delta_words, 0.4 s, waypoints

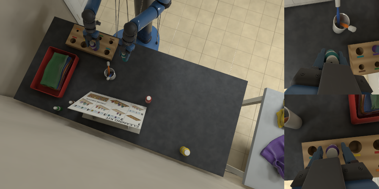R -347 1099 544, -12 91 -41, -96 0 28, 62. L -124 1059 450, -26 91 -34, -79 0 61, 41. Base. Camera 1188, 0 98 18, 100 0 0

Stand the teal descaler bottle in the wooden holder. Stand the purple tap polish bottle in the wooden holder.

R right 1 up 1 away 1 tipaway 0 open 1 L up 1 close 10 B500500500
